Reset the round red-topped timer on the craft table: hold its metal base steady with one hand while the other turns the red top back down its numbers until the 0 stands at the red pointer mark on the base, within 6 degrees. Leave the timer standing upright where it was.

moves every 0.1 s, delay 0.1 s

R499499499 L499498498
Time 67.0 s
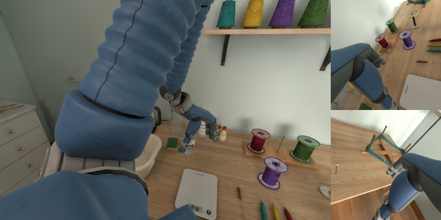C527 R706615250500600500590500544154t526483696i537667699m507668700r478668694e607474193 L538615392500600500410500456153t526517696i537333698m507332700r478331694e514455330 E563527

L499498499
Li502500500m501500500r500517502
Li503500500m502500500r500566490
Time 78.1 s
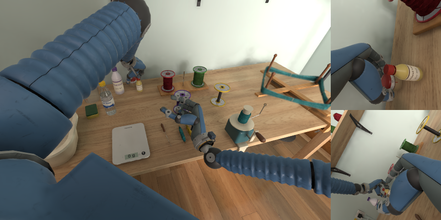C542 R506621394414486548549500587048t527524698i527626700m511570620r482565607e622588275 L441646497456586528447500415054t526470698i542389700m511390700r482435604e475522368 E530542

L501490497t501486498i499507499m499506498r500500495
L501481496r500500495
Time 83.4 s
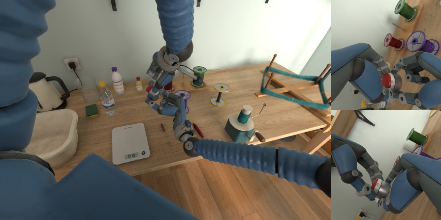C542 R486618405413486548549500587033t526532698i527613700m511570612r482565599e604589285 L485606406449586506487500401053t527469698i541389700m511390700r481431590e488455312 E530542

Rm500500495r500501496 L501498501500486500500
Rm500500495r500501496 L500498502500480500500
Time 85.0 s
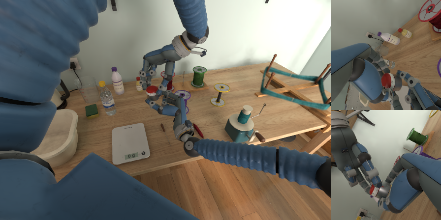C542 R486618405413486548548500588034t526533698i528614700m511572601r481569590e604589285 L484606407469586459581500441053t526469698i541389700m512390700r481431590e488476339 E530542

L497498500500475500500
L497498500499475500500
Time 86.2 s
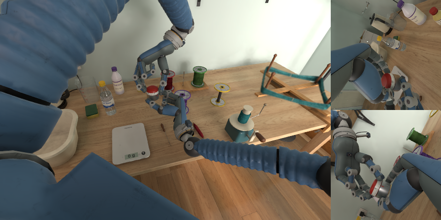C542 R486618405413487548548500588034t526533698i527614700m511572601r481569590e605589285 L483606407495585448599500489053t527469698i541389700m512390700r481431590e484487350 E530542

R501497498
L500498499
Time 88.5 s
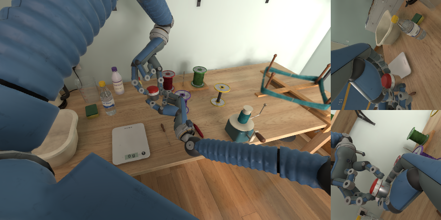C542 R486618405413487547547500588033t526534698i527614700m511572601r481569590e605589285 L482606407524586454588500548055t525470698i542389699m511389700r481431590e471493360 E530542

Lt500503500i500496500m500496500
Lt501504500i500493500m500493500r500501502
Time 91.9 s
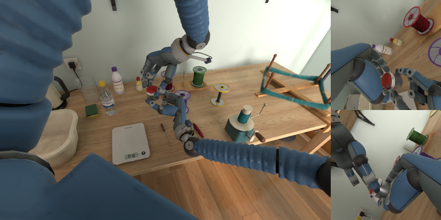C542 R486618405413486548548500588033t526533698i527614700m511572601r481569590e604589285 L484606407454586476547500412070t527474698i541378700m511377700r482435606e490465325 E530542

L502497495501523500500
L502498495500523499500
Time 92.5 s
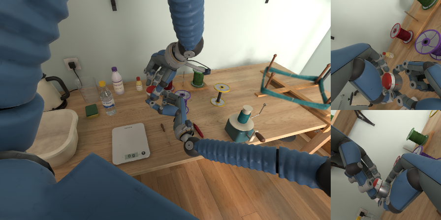C542 R486618405413486548548500588034t526533698i527614700m511572601r481569590e604589285 L484605407448586496509500400070t527474698i541378700m511377700r482435606e490458315 E530542

L500498496500512499500e495496499
L501498497500507500500e494499504
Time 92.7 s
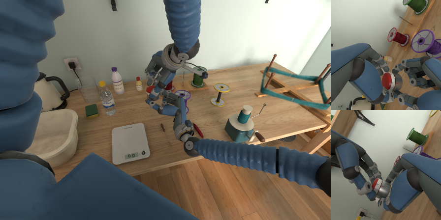C542 R486618405413486548548500588034t526533698i527614700m511572601r481569590e604589285 L484605406448586501499501400070t527474698i541378700m511377700r482435606e490457313 E530542

hold
hold
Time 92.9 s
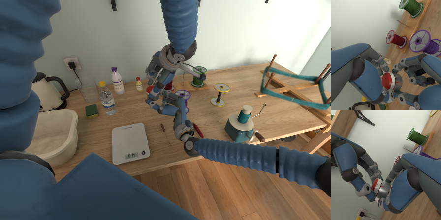C542 R486618405413486548548500588034t526533698i527614700m511572601r481569590e604589285 L485605406449586503495500400070t527474698i541378700m511377700r482435606e489456313 E530542

L500498498
hold
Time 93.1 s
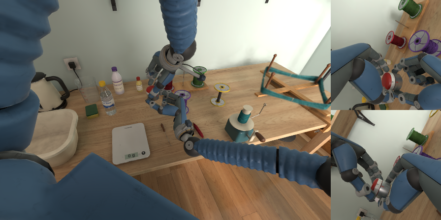C542 R486618405413486548548500588034t526533698i527614700m511572601r481569590e604589285 L485605406448586503495501400070t527474698i541378700m511377700r482435606e489456313 E530542

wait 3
L501497497
hold
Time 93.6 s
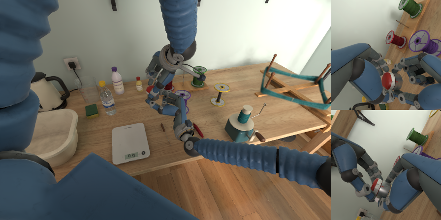C542 R486618405413486548548500588034t526533698i527614700m511572601r481569590e604589285 L485605406448586503495501400070t527474698i541378700m511377700r482435606e488456313 E530542

hold
hold
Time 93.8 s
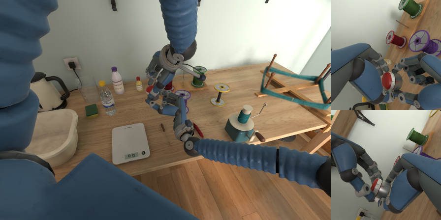C542 R486618405413486548548500588034t526533698i527614700m511572601r481569590e604589285 L485605406448586503495501400070t527474698i541378700m511377700r482435606e488456312 E530542

hold
L501500501t500495500i500504500m500505500
L501502502t500494500m500506500
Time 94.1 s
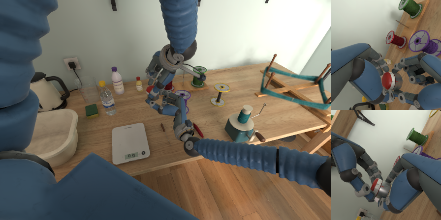C542 R486618405413486548548500588034t526533698i527614700m511572601r481569590e604589285 L485605406448586503495501400069t527473698i541379700m511378700r482435606e489456312 E530542

Li500504500m500506500
Lt500495499i500504500m500506499
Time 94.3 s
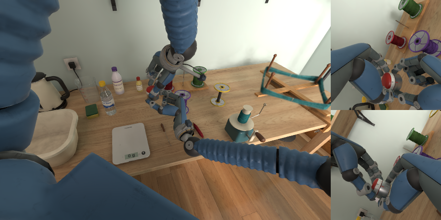C542 R486618405413487548548501588034t526533698i527614700m511572601r481569590e604589285 L485606406448586503495500400061t527469698i541382700m511383700r482435606e489457313 E530542

Lt500501499i500504500m500506499
Rt504529494 L500498499t500501500i500504500m500505500
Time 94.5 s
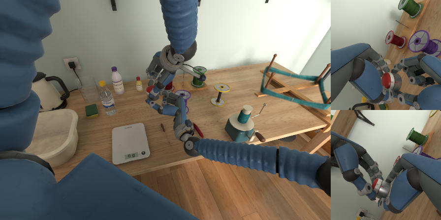C542 R486618405413487548548501588034t526533698i527614700m511572601r481569590e604589285 L485606406448586503495500400058t527469698i541384699m511386699r482435606e489457313 E530542

Li500504500m500504500
Li500504500m500499500
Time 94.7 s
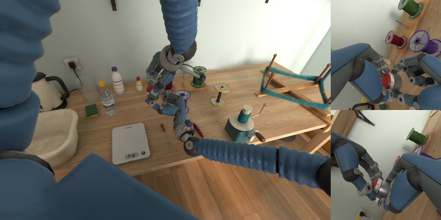C542 R486618405413487548548501588034t526533698i527614700m511572601r481569590e604589285 L485606407448586503495501400057t526471698i541387700m511389700r482435606e489457313 E530542

Li500504500
Lt500496500i501500500m500501500
Lt501491499i500501500m500504500r500500498
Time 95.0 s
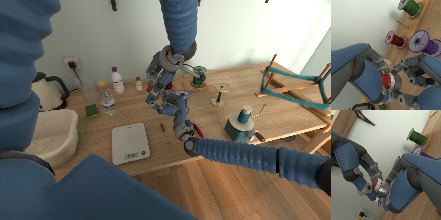C542 R486618405413487548548500588034t526533698i527614700m511572601r481569590e604589285 L485606407449586503495501400058t526471698i541388700m511387699r482435606e489457313 E530542

Lt501487498i500503499m499506499r500500495
Lt501487498i499506499m499506498
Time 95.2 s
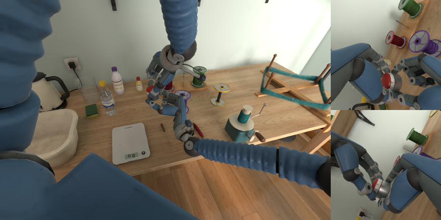C542 R486618405413487548548501588034t526533698i527614700m511572601r481569590e604589285 L485606407448586503495501400055t526469698i542387700m511389700r482435605e489457313 E530542

Lt501487498i499507499m500507498r500500495
Rt502515498i502485497 Lr500500495
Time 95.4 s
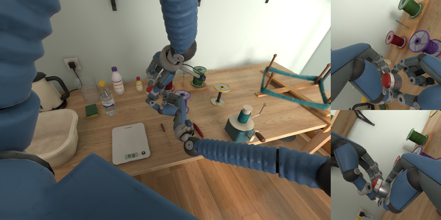C542 R486618405413487548548501588034t526533698i527614700m511572601r481569590e604589285 L485606407448586503495501400054t526468698i542388700m511390699r482435602e489457313 E530542

Rt499500500i500499500
Rt500499500i500501500 Lr500499496
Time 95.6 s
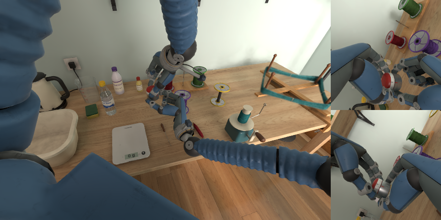C542 R486618405413487548548501588034t526533698i527614700m511572601r481569590e604589285 L485606407448586503495501400054t526469698i542388700m511390699r482435598e489457313 E530542

Rt500498500i500503500 Lr500499496
Rt501497500i500503500
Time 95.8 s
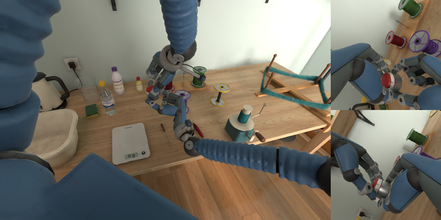C542 R486618405413486548548501588037t526531698i527616700m511572601r481569590e604589285 L485606407448586503495501400054t526469698i542388700m511390699r482434596e489457313 E530542

Rt501493500i500508500m500499505r500498504 Lr500499496
Rt501492500i500509500m500498511r500498508
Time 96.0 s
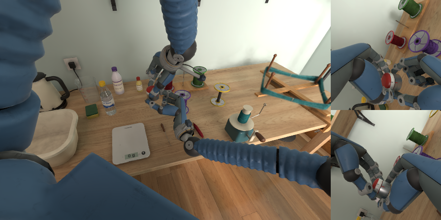C542 R486618405413486548548500588039t526530698i527618700m511572601r481569590e604589285 L485606407449586503495501400054t527468698i542388700m511390699r482434594e489457313 E530542

Rt500495500m500497512r501498508 Lr500498497
Ri500503500m500499511r501499509
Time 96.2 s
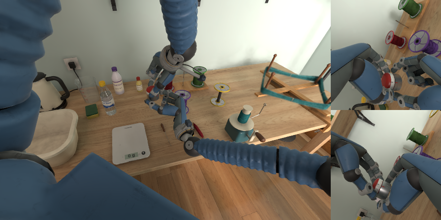C542 R486618405413486548548500588047t527524698i527625700m511570609r481567595e604589285 L485606407449586503495501400054t527468698i542388700m511390699r482433592e489457313 E530542

Rm500501507r500499508
Rm500501505r500498507
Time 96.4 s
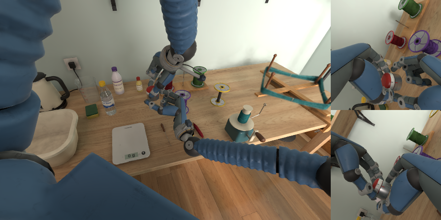C542 R486618405413486548548500588048t527523698i527626700m511569616r482566600e604589285 L485606407448586503495501400054t527468698i542388700m511390699r482432591e489457313 E530542

Rr500499504
R504498497
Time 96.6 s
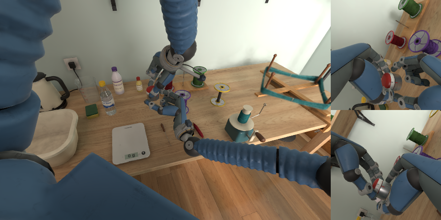C542 R486618405413486548548500588049t526523698i527626700m511570618r481565605e604589285 L485606407448586503495501400054t527468698i542388700m511390699r482432591e489457313 E530542

R509499494m500500501r500500501
R519501489 L499497503
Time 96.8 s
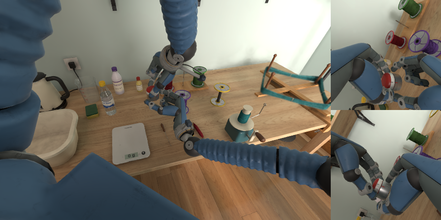C542 R486618405413486548548500588049t526523698i527626700m511570619r482565606e605589285 L485606407449586503495501400054t527468698i542388700m511390699r482432591e489457313 E530542

R529503483 L497494511500502500500
R536504479 L493491523500503500500
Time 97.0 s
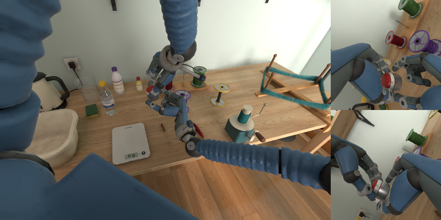C542 R489619403413487548549501587049t526523698i527626700m511570620r482565606e609588283 L485606407448586503495501400054t527469698i542388700m511390699r482432591e489457314 E530542

R541504477 L489488535500506500500
R537503478 L484485546500508499500e475504529
